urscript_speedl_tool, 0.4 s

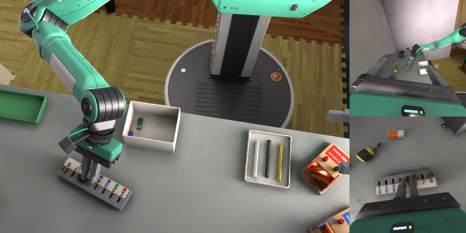R -201 866 258, -26 83 -50, -88 0 47, 11. L 281 580 236, -99 7 11, 13 36 93, 110. Camera 903, 0 90 43, 100 0 0

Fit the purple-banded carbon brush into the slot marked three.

speedl(in_tool([0.001, 0.000, 0.001, -0.01, 0.00, 0.01]), a=5) # right
rq_move(248) # right
speedl(in_tool([0.000, 0.000, 0.000, 0.00, 0.00, 0.00]), a=5) # left
rq_move(0) # left
